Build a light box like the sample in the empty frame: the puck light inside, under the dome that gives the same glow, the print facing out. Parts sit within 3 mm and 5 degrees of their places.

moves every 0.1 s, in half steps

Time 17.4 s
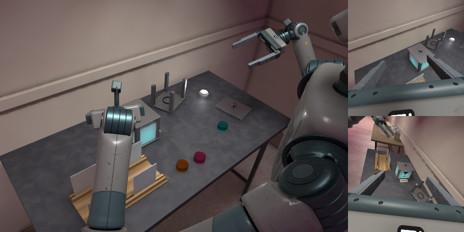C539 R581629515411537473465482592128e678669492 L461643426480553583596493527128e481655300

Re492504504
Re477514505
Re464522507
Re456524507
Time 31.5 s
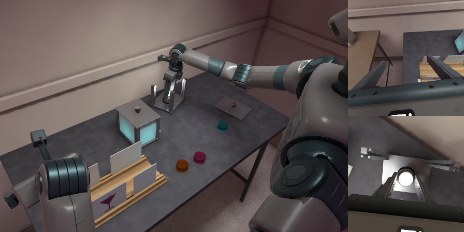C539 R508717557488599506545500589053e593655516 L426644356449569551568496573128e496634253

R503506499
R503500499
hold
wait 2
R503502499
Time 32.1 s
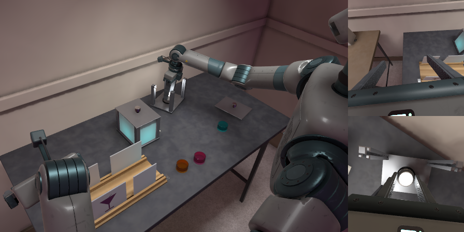C539 R508717557488599506545500589053e593655516 L426644356449569551568496573128e496634253

R502508501
R502514501499500502500
R502516501
R503516499
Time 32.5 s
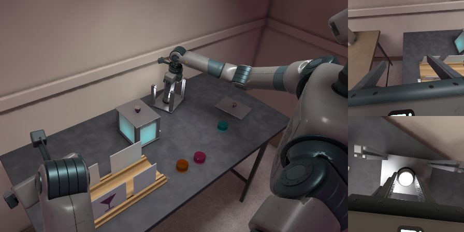C539 R508720557487599506545500589053e593656516 L426644356449569551568496573128e496634253

R503514499
R503514499
R503512499
hold
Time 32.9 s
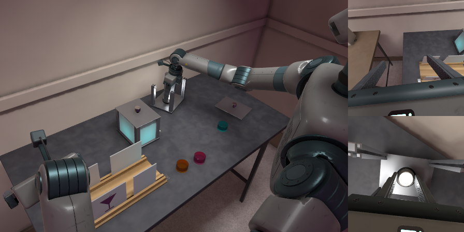C539 R508722557487599506545500589053e593657515 L426644356449569551568496573128e496634253

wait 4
R502498501
hold
hold
hold
R502500501500500500517
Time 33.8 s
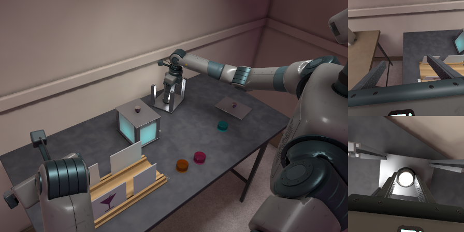C539 R508723557487599506545500589056e593657515 L426644356449569551568496573128e496634253

hold
hold
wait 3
R503484499
R503468499
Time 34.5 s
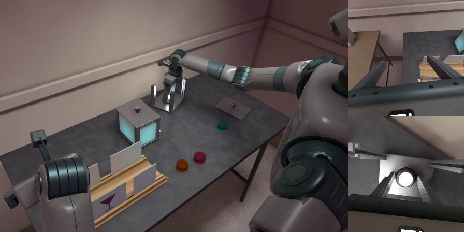C539 R508723557488599506545500589070e593657515 L426644356449569551568496573128e496634253

R503438499
R503412499
R506386496500498500500
R511370493e505460523
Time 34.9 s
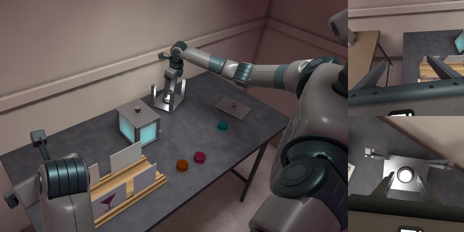C539 R508710557487599506545500589070e595653518 L426644356449569551568496573128e496634253

R523362489501496503500e517464525
R536372480503494505500
R564408464503488509500
R590454450504482512510
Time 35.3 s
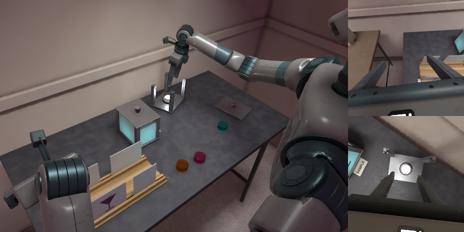C539 R513689554484598508542500591070e601648523 L426644356449569551568496573128e496634253

R611494437506480515500
R619514434505478516500e670516503
R615522432503478516500e673496500
R608524434503478516500e667474498
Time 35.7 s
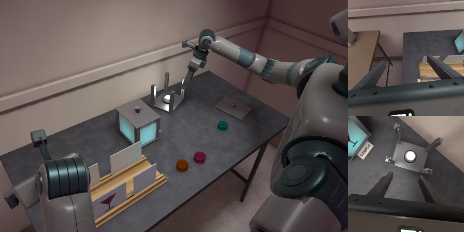C539 R532689544474596509531499595080e629650524 L426644356449569552568496573128e496634253

R595522441502480513500
R585520448500484513500
R574516453501486511500
R569514457501486511500
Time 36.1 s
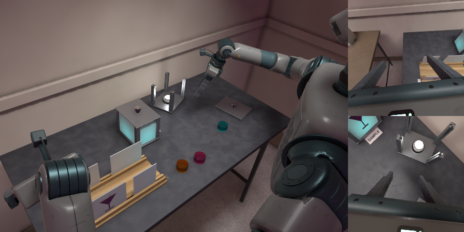C539 R546693535466594508522500598080e653642523 L426644356449569552568496573128e496634253

R566514459501486511500e594454484
R562514459499486510500e585482473
R562514459499488508500e576522455
R564516458501488509500e576566430
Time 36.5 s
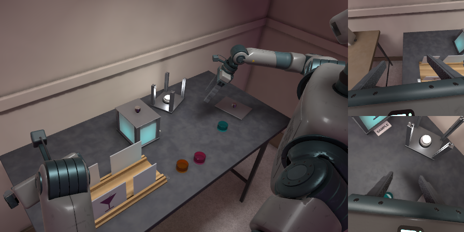C539 R557695529460591505514500599080e669638519 L426644356449569552568496573128e496635253

R581524451503486511500e589598396
R597532441501482515500e605596372
R608540434501480517500
R608546432501480517500
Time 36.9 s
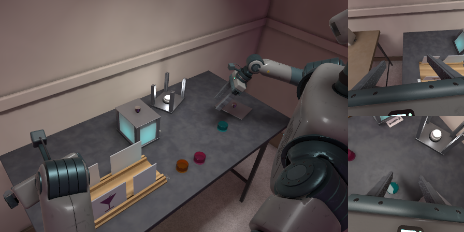C539 R571700520452588502504500600080e686653499 L426644356449569552568496573128e496635253

R596558437501482515500
R576564447500484513500
R546560462499488508500
R521546480
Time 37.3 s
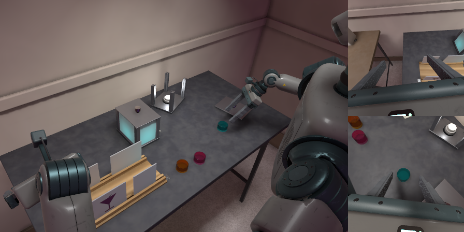C539 R585710510445583497494500600080e700658479 L426644356449569552568496573128e496635253

R508528490
hold
hold
hold
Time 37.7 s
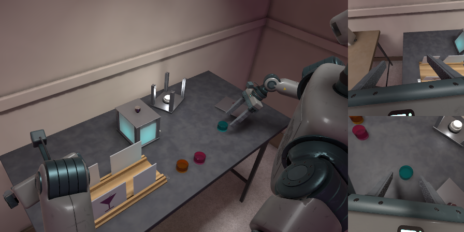C539 R585714509445583496493500600080e700659477 L426644356449569551568496573128e496635254

R500500500
R496506499501500503500
R490514499
R480528498
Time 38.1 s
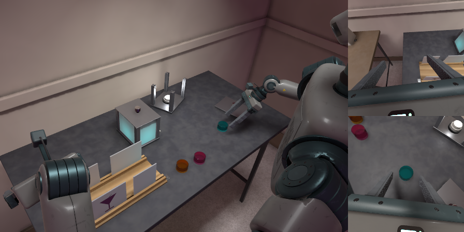C539 R584715509444583496493500600080e700660476 L426644356449569551568496573128e496635253

R472538497
R470544496
R473540498
R482530498
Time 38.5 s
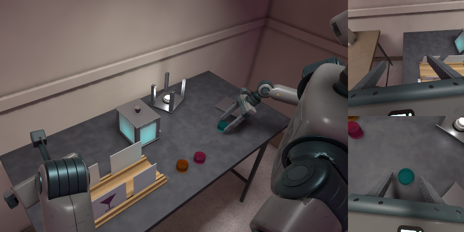C539 R579722509444583496493500600080e696665477 L426644356449569551568496573128e496635253

R488520498
hold
R498504499
hold
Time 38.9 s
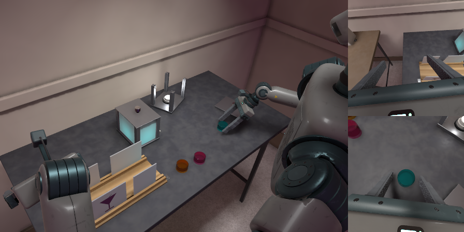C539 R578724508444583496493500600080e694666477 L426644356449569551568496573128e496635253

hold
R502498501500500500460
R502498501500500500460
R502498501500500500460
R501498498500500500460
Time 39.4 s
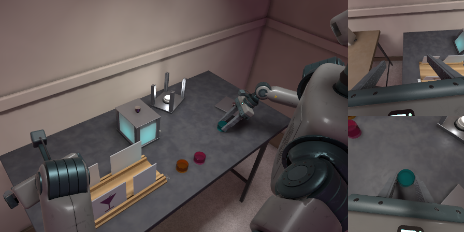C539 R578724509444583496493500600050e694666477 L426644356449569551568496573128e496635253

R501498498500500500490
R501498498500500500490
R503500499500500500490
hold
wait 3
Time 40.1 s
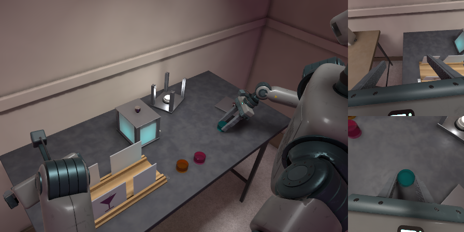C539 R578724508444583496493500600050e694667477 L426644356449569551568496573128e496635253

R502488501
R500472500
R494442506500502500500
R484418511500504500500
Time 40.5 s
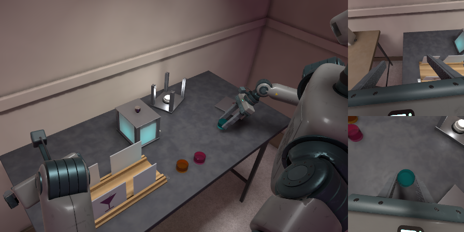C539 R577719509444583497494500600050e694665479 L426644356449569551568496573128e496635253

R464404526500508500500
R443402538500512500500
R422410552500516500500
R410422561499520502500
